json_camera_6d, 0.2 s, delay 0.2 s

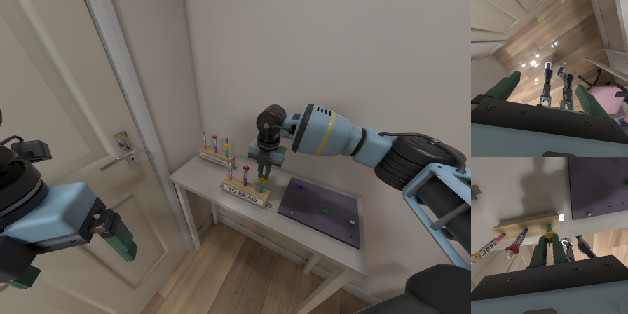R 100 64 562, 0 80 59, 88 28 -38, 13. L -211 144 213, 0 80 60, 97 -15 21, 110. Base. Camera 1339, 0 -80 -60
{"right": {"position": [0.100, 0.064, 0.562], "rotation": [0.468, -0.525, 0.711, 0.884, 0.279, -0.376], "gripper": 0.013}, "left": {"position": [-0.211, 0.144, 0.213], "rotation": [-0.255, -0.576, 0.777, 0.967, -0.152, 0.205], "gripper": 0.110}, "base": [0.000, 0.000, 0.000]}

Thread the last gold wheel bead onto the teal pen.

{"right": {"position": [0.100, 0.064, 0.562], "rotation": [0.468, -0.525, 0.711, 0.884, 0.279, -0.376], "gripper": 0.028}, "left": {"position": [-0.211, 0.144, 0.213], "rotation": [-0.255, -0.576, 0.777, 0.967, -0.152, 0.205], "gripper": 0.110}, "base": [0.000, 0.000, 0.000]}
